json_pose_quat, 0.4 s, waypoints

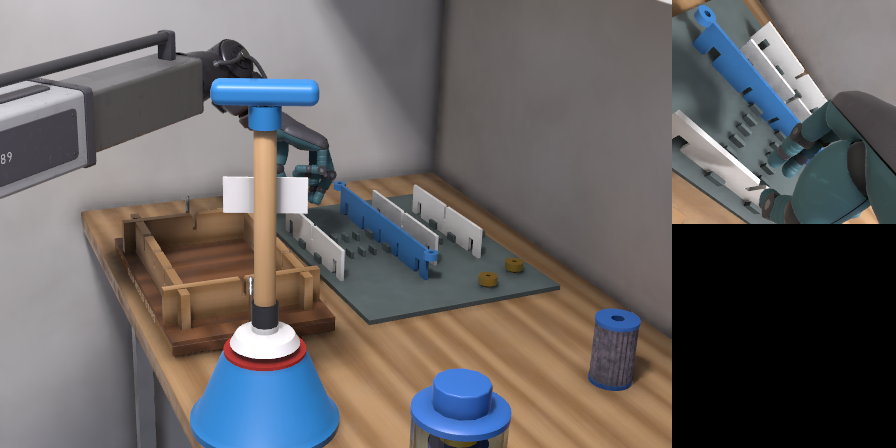R 676 440 97, 3 -25 -97, 100 6 2, 19, tips 15 31 122, 23 64 123, 7 65 123, -9 32 78, -18 32 70. Base. Camera 204 -1075 683, 30 88 -37, 95 -32 2
{"arm": {"position": [0.676, 0.440, 0.097], "rotation": [0.096, 0.682, 0.721, -0.080], "gripper": 0.019, "thumb": [0.015, 0.031, 0.122], "index": [0.023, 0.064, 0.123], "middle": [0.007, 0.065, 0.123], "ring": [-0.009, 0.032, 0.078], "little": [-0.018, 0.032, 0.070]}, "base": [0.000, 0.000, 0.000]}

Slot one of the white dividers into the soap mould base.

{"arm": {"position": [0.685, 0.442, 0.052], "rotation": [0.097, 0.665, 0.736, -0.084], "middle": [0.006, 0.064, 0.123], "ring": [-0.008, 0.031, 0.077], "little": [-0.018, 0.033, 0.070]}}
